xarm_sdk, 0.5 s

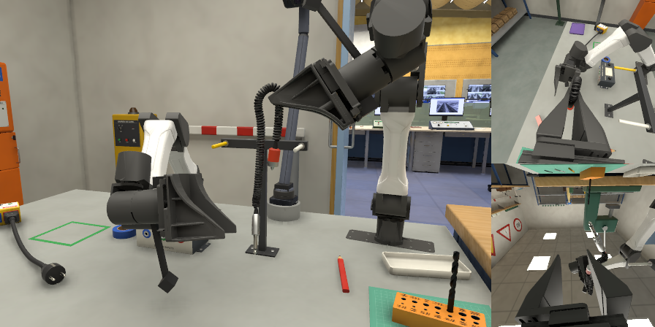R 504 84 143, -16 98 13, -97 -13 -19, 46. L 441 145 347, 24 -81 -54, -97 -19 -14, 12. Camera 931 333 336, -88 -44 -17, -44 90 0
right.set_servo_cartesian([504.5, 84.0, 143.2, -55.2, 76.6, 43.4])
right.set_gripper_position(525)
left.set_servo_cartesian([441.1, 144.6, 346.7, -165.6, -56.0, -90.7])
left.set_gripper_position(133)

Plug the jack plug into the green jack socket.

right.set_servo_cartesian([505.0, 84.4, 143.2, -57.0, 75.8, 42.0])
left.set_servo_cartesian([486.2, 146.8, 346.7, -163.0, -56.0, -92.4])
left.set_gripper_position(81)
